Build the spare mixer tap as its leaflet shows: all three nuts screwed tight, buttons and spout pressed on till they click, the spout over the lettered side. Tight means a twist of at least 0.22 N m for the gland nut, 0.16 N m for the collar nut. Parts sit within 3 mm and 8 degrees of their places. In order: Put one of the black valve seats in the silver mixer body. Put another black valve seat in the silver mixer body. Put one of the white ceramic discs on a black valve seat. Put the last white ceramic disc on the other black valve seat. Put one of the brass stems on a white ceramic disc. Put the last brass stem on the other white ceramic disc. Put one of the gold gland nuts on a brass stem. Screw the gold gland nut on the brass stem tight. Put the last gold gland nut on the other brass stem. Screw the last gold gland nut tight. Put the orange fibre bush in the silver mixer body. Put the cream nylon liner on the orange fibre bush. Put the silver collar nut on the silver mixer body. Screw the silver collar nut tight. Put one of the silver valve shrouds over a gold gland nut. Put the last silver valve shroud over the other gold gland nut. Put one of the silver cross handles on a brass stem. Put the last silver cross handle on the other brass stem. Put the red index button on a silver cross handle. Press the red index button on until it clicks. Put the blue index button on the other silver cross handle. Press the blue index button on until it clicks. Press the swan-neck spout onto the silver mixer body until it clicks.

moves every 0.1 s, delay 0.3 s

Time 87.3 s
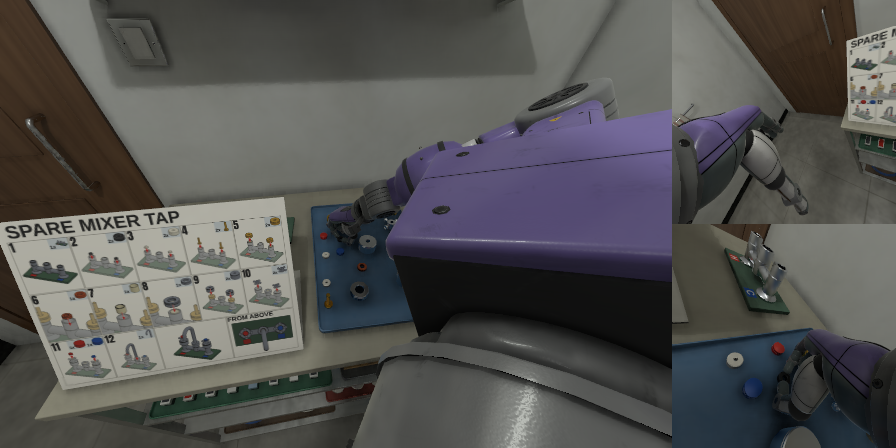C542 R504622364500600500430500572006t518532606i518561608m507544567r490541559e578529328 L394543207500600500586500449096t515512623i521394624m504394625r487393622e425532129 E440543

R471468503500501500500
R459470503
R452474504500500500500
R450478505
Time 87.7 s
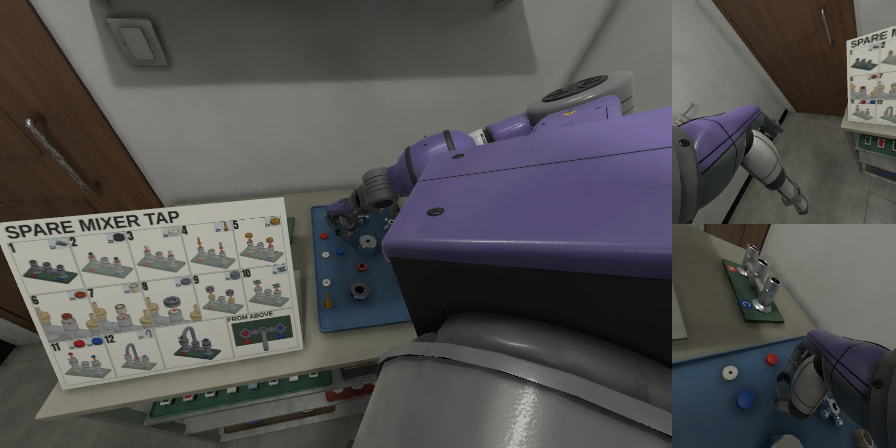C542 R501614364500600500430500572006t518532607i518561608m507544566r490542558e580527327 L394543207500600500586500449096t515512623i521394624m504394625r487393622e425532129 E441543

R450481505
R448483505
R448486505
R447486505
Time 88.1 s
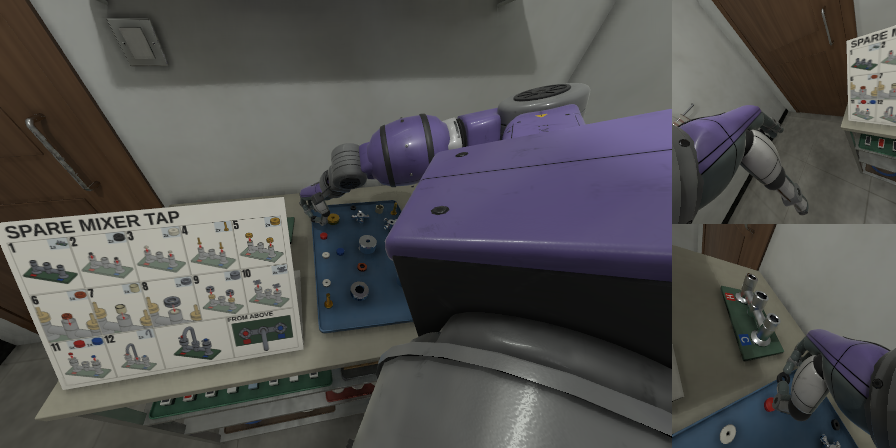C542 R483603366500600500431500572006t518532607i518561608m507545566r490542558e570531334 L394543207500600500586500449096t515512623i521394624m504394625r487393622e425532129 E441543

R449487505e453509514
R447488505e450504512
R447489505e450505508
R447491504e448505505
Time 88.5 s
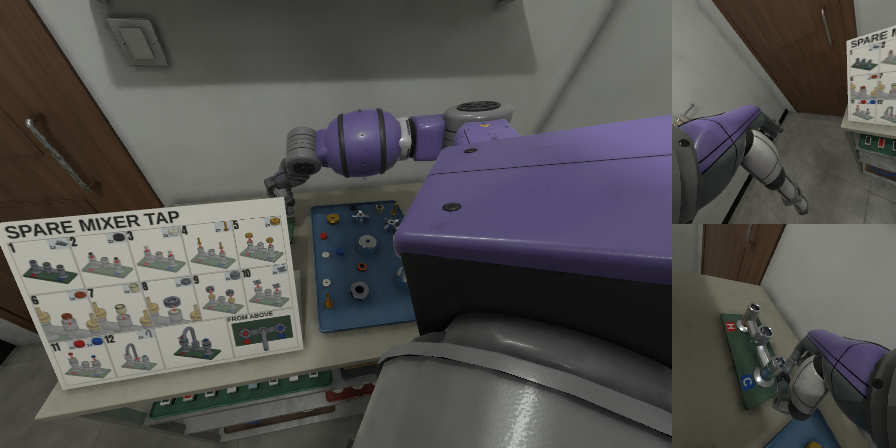C542 R459595368500600499431501572006t518532607i518561608m507545566r490542558e548538344 L394543207500600500586500449096t515512623i521394624m504394625r487393622e425532129 E441543

R448493505
R448499505
R452505505
R463512503
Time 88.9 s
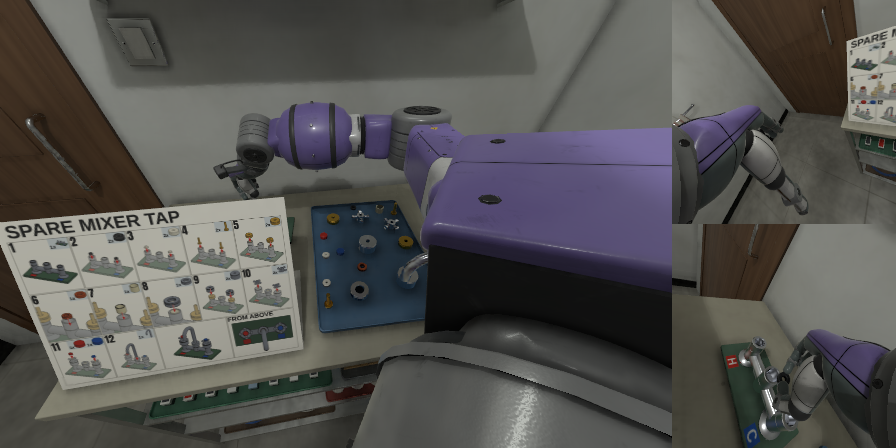C542 R440592370500600499431501572006t518532607i518561608m507545566r490542558e532540346 L394542207500600500586500449096t515512623i521394624m504394625r487393622e425532129 E440542

R481517502
R495514502
R501509501
hold
